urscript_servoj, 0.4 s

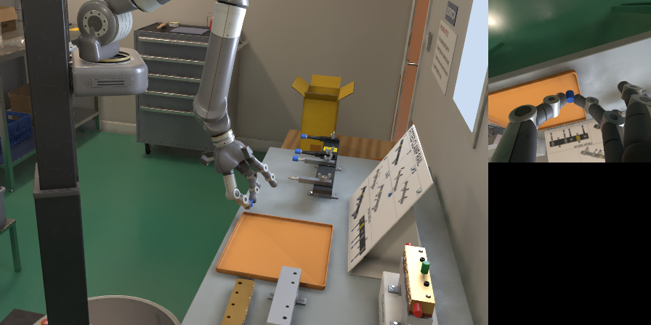R joints 29 53 -13 133 -15 -39 -42, 407 -281 69, 37 -19 -91, 72 68 15, 10, tips 0 -16 175, 30 95 176, 0 17 177, -30 95 176. Torso joints 984. Base. Camera -48 -1534 730, 30 87 -38, 95 -31 5
servoj([0.5101, 0.9324, -0.2305, 2.3268, -0.2649, -0.6874, -0.7259])
rq_move(239)
set_thumb([0.000, -0.016, 0.175])
set_index([0.030, 0.095, 0.176])
set_middle([0.000, 0.017, 0.177])
set_ring([-0.030, 0.095, 0.176])
set_torso([0.984])
set_base([0.000, 0.000, 0.0000])

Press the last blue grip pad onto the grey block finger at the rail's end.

servoj([0.5654, 0.9410, -0.1425, 2.3678, -0.0726, -0.8162, -0.5767])
rq_move(255)
set_thumb([0.000, 0.006, 0.164])
set_index([0.030, 0.096, 0.176])
set_middle([0.000, -0.019, 0.157])
set_ring([-0.030, 0.094, 0.177])
set_base([0.000, 0.000, 0.0001])
